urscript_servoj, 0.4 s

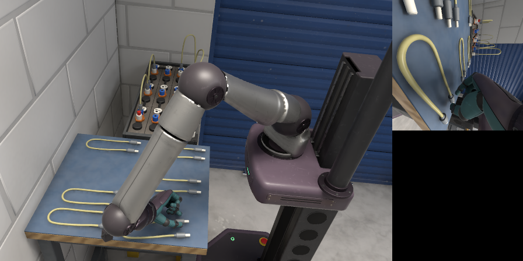R joints -34 62 4 82 -16 93 112, 344 180 22, -74 -9 -67, 12 -99 0, 11, tips 15 28 124, 15 66 125, 7 43 74, -10 41 66, -21 39 59. Torso joints 716. Base. Camera 332 763 792, -2 -79 -61, -100 -5 9
servoj([-0.5950, 1.0818, 0.0728, 1.4345, -0.2745, 1.6255, 1.9502])
rq_move(224)
set_thumb([0.015, 0.028, 0.124])
set_index([0.015, 0.066, 0.125])
set_middle([0.007, 0.043, 0.074])
set_ring([-0.010, 0.041, 0.066])
set_little([-0.021, 0.039, 0.059])
set_torso([0.716])
set_base([0.000, 0.000, 0.0000])

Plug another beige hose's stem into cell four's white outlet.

servoj([-0.5965, 1.0997, 0.0709, 1.4273, -0.2736, 1.6145, 1.9525])
rq_move(225)
set_ring([-0.010, 0.040, 0.066])
